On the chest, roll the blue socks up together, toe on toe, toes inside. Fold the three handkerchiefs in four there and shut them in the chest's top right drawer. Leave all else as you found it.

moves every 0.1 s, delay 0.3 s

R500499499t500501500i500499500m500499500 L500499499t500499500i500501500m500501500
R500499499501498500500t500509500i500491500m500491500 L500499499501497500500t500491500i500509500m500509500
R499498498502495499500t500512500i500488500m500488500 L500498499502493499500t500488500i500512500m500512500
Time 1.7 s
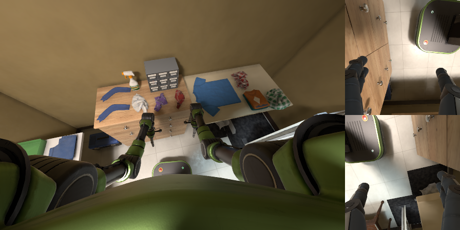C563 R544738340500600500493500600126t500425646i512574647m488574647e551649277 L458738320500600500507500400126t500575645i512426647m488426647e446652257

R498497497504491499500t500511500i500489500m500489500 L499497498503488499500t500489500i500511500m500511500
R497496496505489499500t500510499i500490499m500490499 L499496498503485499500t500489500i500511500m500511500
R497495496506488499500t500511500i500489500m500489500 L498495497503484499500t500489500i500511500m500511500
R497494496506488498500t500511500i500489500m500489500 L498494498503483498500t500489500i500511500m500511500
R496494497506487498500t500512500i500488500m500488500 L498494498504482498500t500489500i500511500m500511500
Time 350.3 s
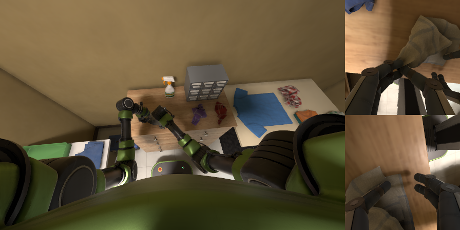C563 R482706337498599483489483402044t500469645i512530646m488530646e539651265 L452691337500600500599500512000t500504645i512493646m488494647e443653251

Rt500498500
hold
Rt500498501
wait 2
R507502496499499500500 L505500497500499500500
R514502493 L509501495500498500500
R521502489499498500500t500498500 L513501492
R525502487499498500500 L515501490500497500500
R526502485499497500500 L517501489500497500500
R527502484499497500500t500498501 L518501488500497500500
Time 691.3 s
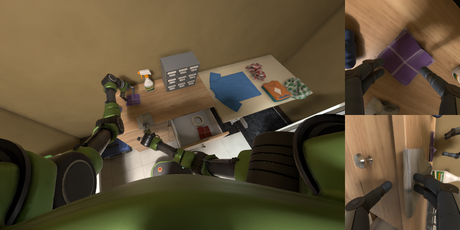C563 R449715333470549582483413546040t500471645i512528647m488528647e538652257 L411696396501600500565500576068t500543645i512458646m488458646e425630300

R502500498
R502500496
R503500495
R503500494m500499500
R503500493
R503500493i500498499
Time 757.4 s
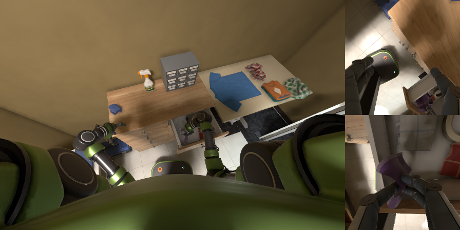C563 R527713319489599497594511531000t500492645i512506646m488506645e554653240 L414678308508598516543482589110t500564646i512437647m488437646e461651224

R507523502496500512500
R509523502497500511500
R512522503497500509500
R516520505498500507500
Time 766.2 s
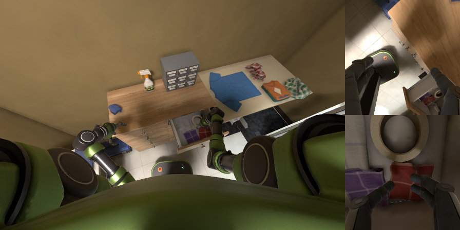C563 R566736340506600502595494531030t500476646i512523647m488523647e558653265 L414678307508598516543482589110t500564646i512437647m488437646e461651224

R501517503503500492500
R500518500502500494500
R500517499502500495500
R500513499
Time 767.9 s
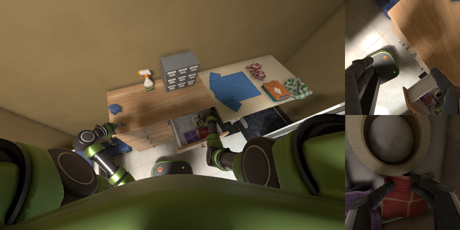C563 R567746344522597507593477530029t500476645i512523647m488523647e557652268 L414678307508598516543482589110t500564646i512437647m488437646e460651224

R499500499
R497500498t500498501
R494500497
R493500496
R492501495
R492501495
R493500496
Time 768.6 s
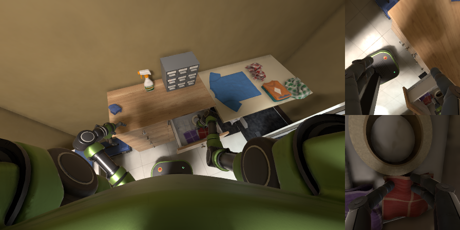C563 R566746343522597507593477530030t500476645i512523647m488523647e557652267 L414678307508598516543482589110t500564646i512437647m488437646e460651224

hold
Rt500497501
hold
hold
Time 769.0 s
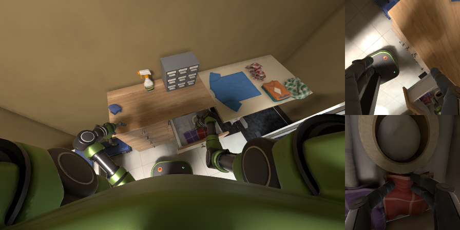C563 R564746342521597507593477530029t500477645i512523647m488523647e556652266 L414678307508598516543482589110t500564646i512437647m488437646e460651224

R500492499
R500483499t500497501
R500477498
R499476495499500499500t500501500
R496478487498500499500t500502499
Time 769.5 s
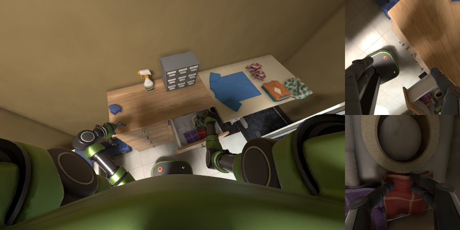C563 R563745342521597507593477530031t500475646i512523647m488523647e556652265 L414678307508598516543482589110t500564646i512437647m488437646e460651224

R493481479497500498500
R491486471496500497500
R491490468496500497500
R491495467495500496500
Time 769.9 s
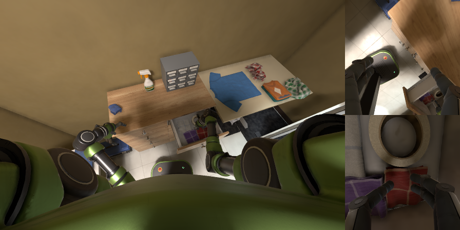C563 R563738340522597506592477531031t500475646i512523647m488523647e555653261 L414678307508598516543482589110t500564646i512437647m488437646e460651224

R493498469494500496500
R494500471494500496500
R495501474494500497500
R496501481
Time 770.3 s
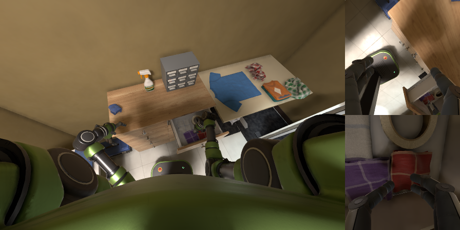C563 R560735330526597502591475532030t500476645i512523647m488523647e554654253 L414678307508598516543482589110t500564646i512437647m488437646e460651225

hold
hold
hold
hold
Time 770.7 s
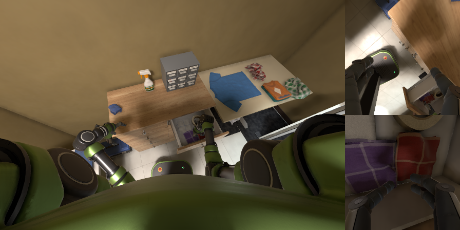C563 R558736323529596496591474533030t500476645i512523647m488523647e554654248 L414678308508598516543482589110t500564646i512437647m488437646e460651225

R501503498
R502508496500500499500
R503512495
R503514495500499498500
R503515497
R502515498
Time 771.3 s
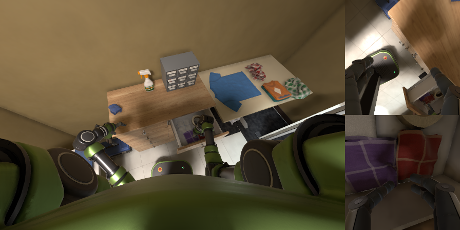C563 R558736322529596496591474533030t500476645i512523647m488523647e554654248 L414678308508598516543482589110t500564646i512437647m488437646e460651224

R502515499501500500500
R502514499
R502510499
hold
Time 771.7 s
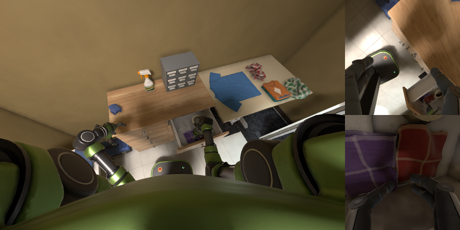C563 R559741321531595496590473534030t500476645i512523647m488523647e554654248 L414678308508598516543482589110t500564646i512437647m488437646e460651225

hold
hold
hold
R499487501500500501500
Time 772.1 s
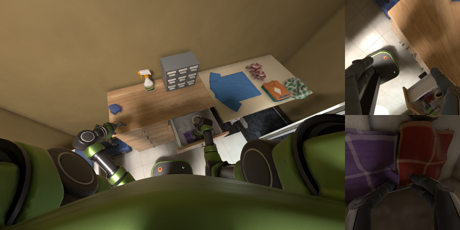C563 R560745321530595496590473534030t500476645i512523647m488523647e554654249 L414678308508598516543482589110t500564646i512437647m488437646e460651225

R499474503501500502500
R499461504503496502500
R499456505505491503500
R500455505507486503500
R502456505508483503500
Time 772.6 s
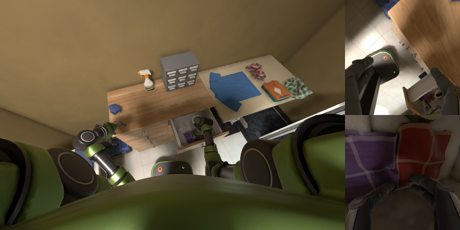C563 R560742321530595496590473534030t500476645i512523647m488523647e554654249 L414678308508598516543482589110t500564646i512437647m488437646e460651224

R503460505509482502500
R504465505508484501500
R503476503506488501500
R502486502
